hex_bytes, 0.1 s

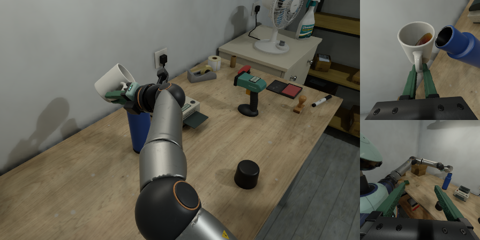R 501 252 293, -98 18 -6, -7 -3 100, 80. L -194 396 591, -75 36 55, 53 82 19, 14. Camera 672, 0 63 78, 100 0 0

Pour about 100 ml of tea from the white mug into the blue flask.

8008008008008008000008087FF7FF832812844FFF
